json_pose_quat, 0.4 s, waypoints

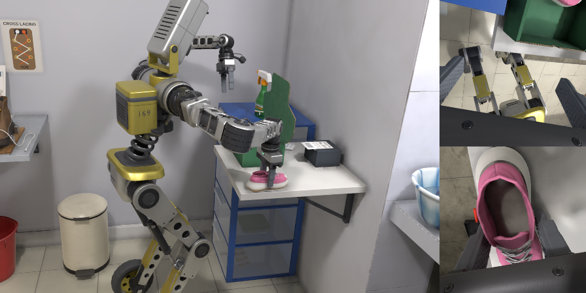R 296 -364 30, 0 2 -100, 14 99 2, 49. L 396 110 249, -10 -36 -93, -25 -89 38, 110. Base. Camera -587 -1498 722, 48 80 -37, 87 -49 5
{"right": {"position": [0.296, -0.364, 0.030], "rotation": [0.001, 0.071, 0.997, 0.009], "gripper": 0.049}, "left": {"position": [0.396, 0.110, 0.249], "rotation": [0.190, 0.972, -0.134, -0.027], "gripper": 0.110}, "base": [0.000, 0.000, 0.000]}

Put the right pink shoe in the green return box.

{"right": {"position": [0.296, -0.364, 0.094], "rotation": [0.002, 0.109, 0.994, 0.009], "gripper": 0.039}}
